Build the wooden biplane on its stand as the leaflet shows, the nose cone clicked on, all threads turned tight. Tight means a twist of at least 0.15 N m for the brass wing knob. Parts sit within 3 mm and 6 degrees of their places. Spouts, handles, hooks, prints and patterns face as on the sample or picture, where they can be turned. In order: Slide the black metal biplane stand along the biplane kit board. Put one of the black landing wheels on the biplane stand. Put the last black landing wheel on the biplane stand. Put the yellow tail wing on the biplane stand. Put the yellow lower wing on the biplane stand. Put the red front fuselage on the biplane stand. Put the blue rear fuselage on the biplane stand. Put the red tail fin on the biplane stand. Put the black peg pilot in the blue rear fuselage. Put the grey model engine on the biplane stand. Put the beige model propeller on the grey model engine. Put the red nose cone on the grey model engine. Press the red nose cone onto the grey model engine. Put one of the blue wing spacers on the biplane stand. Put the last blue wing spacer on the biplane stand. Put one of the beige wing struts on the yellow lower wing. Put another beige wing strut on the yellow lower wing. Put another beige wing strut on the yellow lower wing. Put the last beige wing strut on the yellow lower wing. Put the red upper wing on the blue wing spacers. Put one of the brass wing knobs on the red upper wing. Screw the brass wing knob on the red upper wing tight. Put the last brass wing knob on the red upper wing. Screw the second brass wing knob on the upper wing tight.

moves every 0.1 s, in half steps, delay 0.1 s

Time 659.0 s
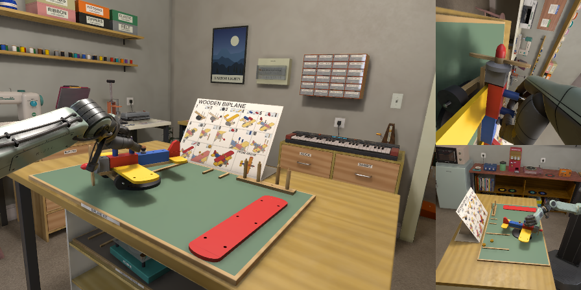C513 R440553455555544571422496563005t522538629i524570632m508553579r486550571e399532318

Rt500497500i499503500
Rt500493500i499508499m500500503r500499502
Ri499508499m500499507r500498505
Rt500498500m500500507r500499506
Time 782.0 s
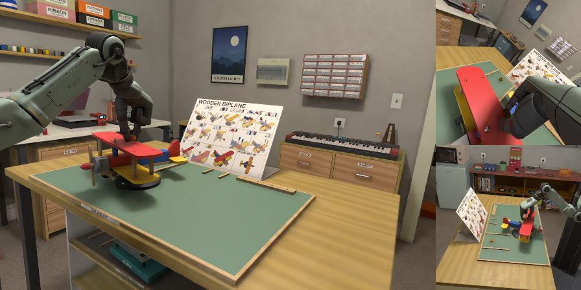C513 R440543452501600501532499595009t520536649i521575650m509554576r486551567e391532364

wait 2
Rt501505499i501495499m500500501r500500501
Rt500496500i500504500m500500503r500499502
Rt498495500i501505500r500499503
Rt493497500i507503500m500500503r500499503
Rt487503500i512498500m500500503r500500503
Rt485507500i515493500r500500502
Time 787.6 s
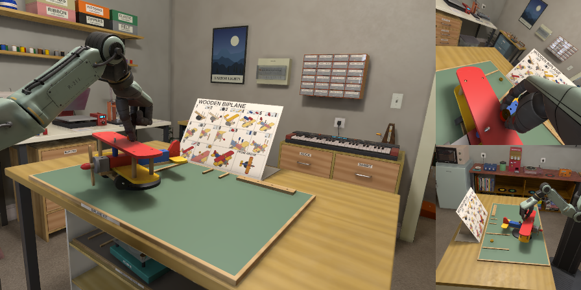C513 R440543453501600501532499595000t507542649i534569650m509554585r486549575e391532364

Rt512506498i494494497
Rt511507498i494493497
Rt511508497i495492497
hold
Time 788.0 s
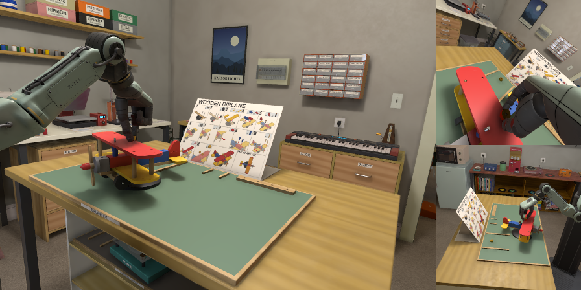C513 R440543452501600501532499595008t515537649i524574650m509554585r486549575e391532364

Rt504498500i498502500
Rt502496500i499505500
Rt501496500i500505500
Rt495498500i505502500
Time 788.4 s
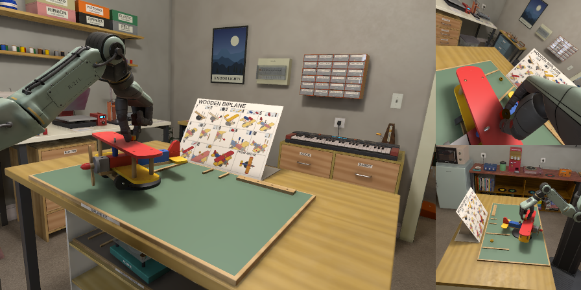C513 R440543452501600500532499595013t519533649i521577650m509554585r486549575e391532364

Rt489502500i512498500
Rt485507500i514493500
Rt488508500i512492500
Rt495509500i504492500
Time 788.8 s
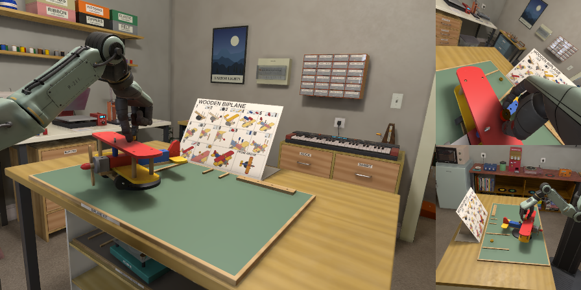C513 R440543452501600501532499595009t505536649i535574650m509554585r486549575e391532364

Rt504510499i497491498
Rt508511499i493489497
Rt509506500i495492498
Ri496493498
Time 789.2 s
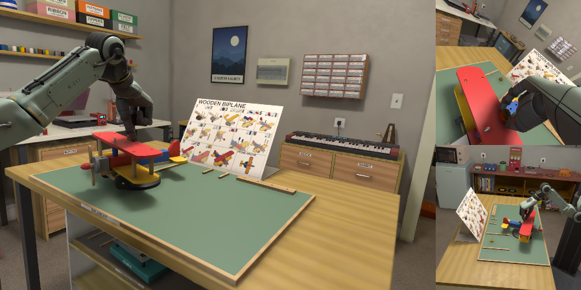C513 R440543452501600501532499595000t505543649i535568650m509554585r486549575e391532364

Rt509505499i495494497
Rt510504499i494494497
Rt512504498i494494497
Rt512505498i493494497
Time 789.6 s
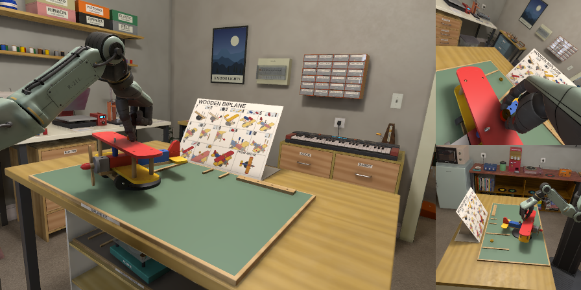C513 R440543453501600501532499595002t507541649i532571650m509554585r486549575e391532364

Rt513507498i494493497
Rt512508498i494492497
Rt511509498i496491497
Rt507499500i497501500
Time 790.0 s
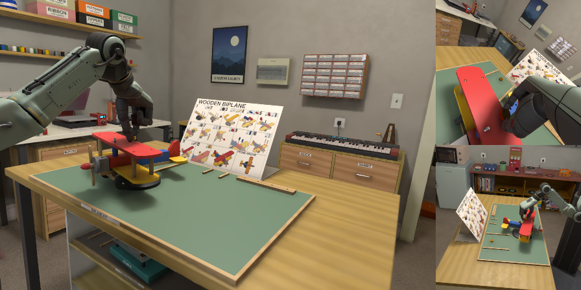C513 R440543452501600501532499595007t513537648i524574650m509554585r486549575e391532364

Rt505496500i499504500
Rt505495500i500505500
Rt500497500i503503500
Rt491500500i509500500
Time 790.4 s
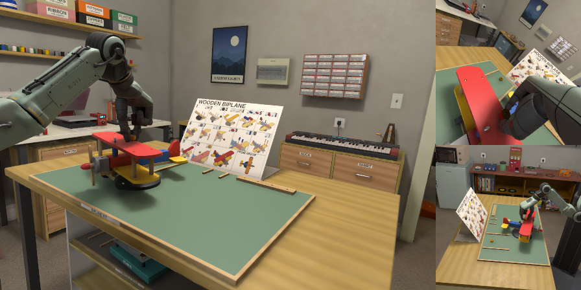C513 R440543452501600500532499595013t519533649i521577650m509554585r486549575e391532364

Rt485505500i513495500
Rt485508500i513492500
Rt492509500i507492500
Rt501509500i500492499
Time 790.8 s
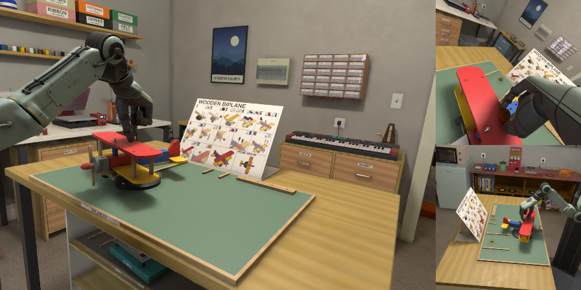C513 R440543452501600501532499595009t505536649i535574650m509554585r486549575e391532364

Rt507510499i495490497
Rt508509499i494490497
Rt509505500i495493498
Ri495494498
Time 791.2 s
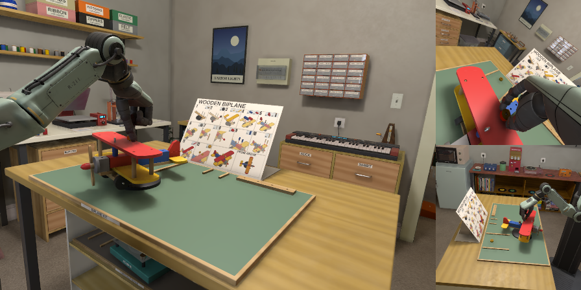C513 R440543452501600501532499595000t505543649i535568650m509554585r486549575e391532364

Rt510504499i495494497
Rt511504498i494494497
Rt513505498i494494497
Rt513506498i493494497
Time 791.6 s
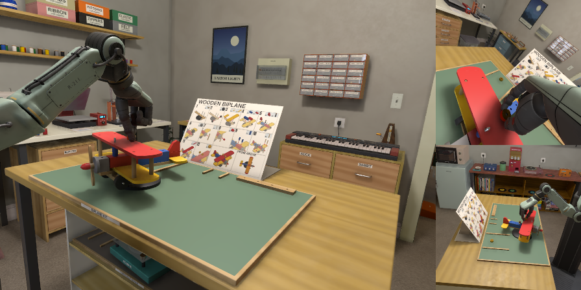C513 R440543453501600501532499595004t509540648i530571650m509554585r486549575e391532364

Rt513507498i494493497
Rt513508498i495492497
hold
Rt506497500i497503500
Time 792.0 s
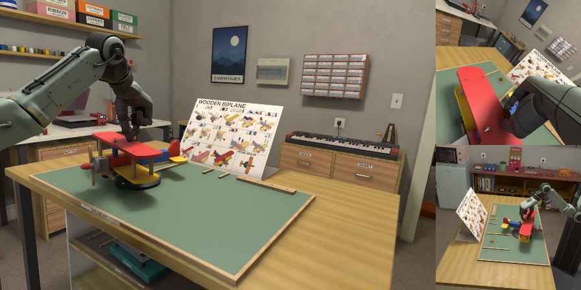C513 R440543453501600501532499595008t514537648i523574650m509554585r486549575e391532364

Rt505495500i499506500
Rt502495500i501505500
Rt494498500i506502500
Rt487503500i512497500
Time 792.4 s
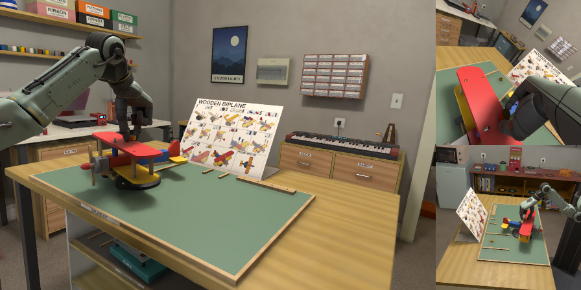C513 R440543452501600501532499595016t517532649i524579650m509554585r486549575e391532364

Rt485508500i514493500
Rt489509500i510491500
Rt498509500i503492499
Rt505510499i496490498
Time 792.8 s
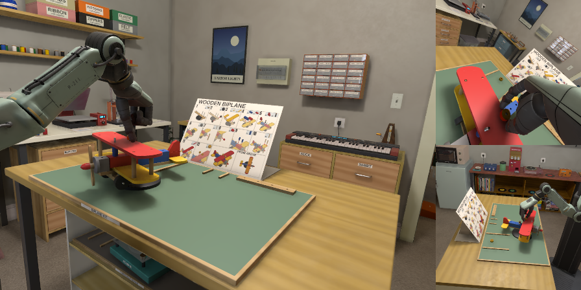C513 R440543452501600501532499595004t502539649i538571650m509554585r486549575e391532364

Rt509510499i494490497
Rt508505500i495493498
Rt508504500
Rt509504500i495494498
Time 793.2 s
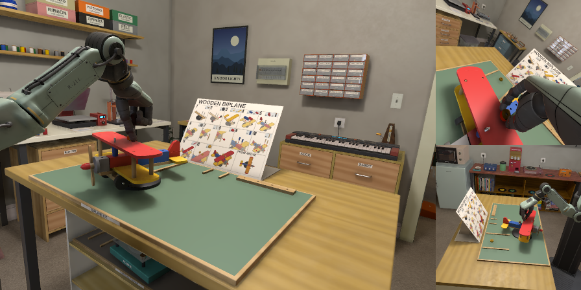C513 R440543452501600501532499595000t505543649i535568650m509554585r486549575e391532364

Rt510504499i494494497
Rt512504498i493494497
Rt513504498i493494497
Rt514506498i494493497
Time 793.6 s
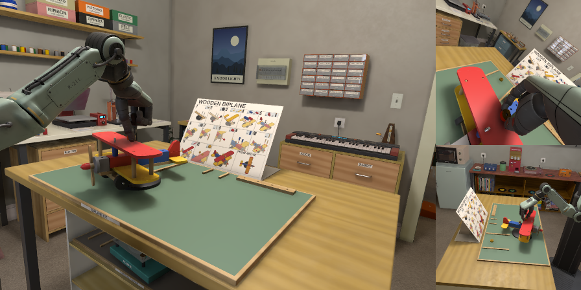C513 R440543453501600501532499595004t509540648i528572650m509554585r486549575e391532364

Rt514507498i495493497
Ri496492497
Rt510507499i497493498
Rt508502500i498498499
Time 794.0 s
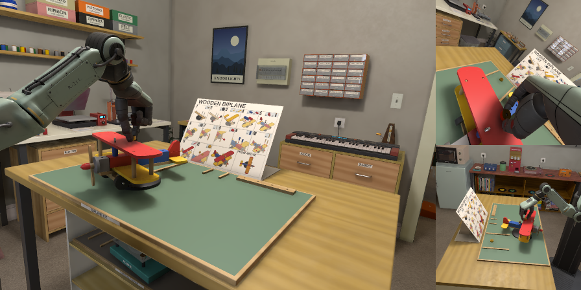C513 R440543453501600501532499595008t514537648i522574650m509554585r486549575e391532364

Rt505495500i499504500
Rt505494500i500505500
Rt503495500i500504500
hold
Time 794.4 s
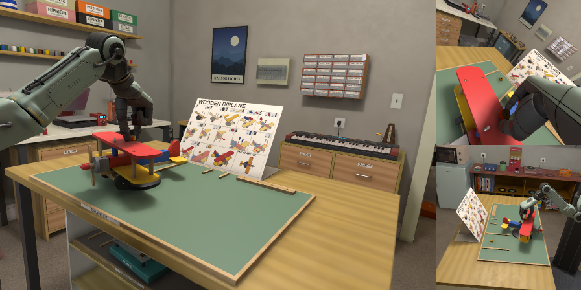C513 R440543452501600501532499595015t520532648i521578650m509554585r486549575e391532364

hold
hold
Rm500500501r500500501
Rt500501500i499501500m499500503r500499504
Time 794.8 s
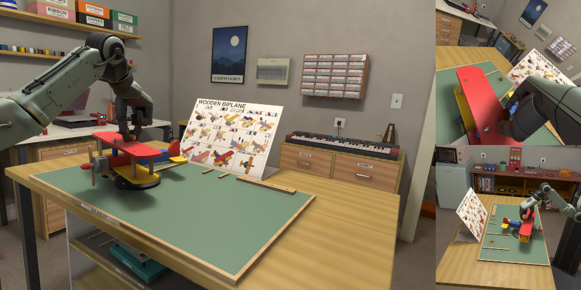C513 R440543452501600501532499595017t520531648i521579650m509554585r486549575e391532364

Rr500499505
R500498500t500499500i499503500m500500502
R500486500t500496500i499505500m500500502
R501470504
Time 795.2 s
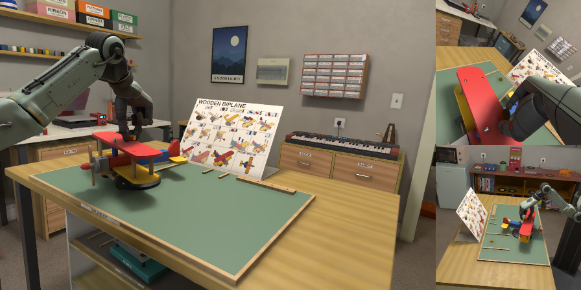C513 R440542452501600500532499595019t520530648i520582650m508553588r486548580e391532364

R503460525500498500500m500499501
R506462552500496502500m500499501
R511486581500494502500
R516514601500492500500
